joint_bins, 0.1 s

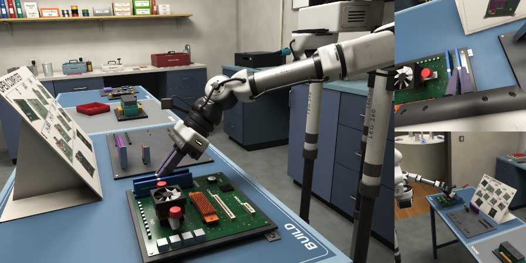R joints -88 102 101 119 117 44 -52, 752 229 48, 67 7 -74, 10 -100 0, 5. Torso joints 640. Base. Camera 804 848 335, -21 -93 -30, -97 23 -5

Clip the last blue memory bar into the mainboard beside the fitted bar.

127 131 126 130 125 129 128 0 128 128 128 128
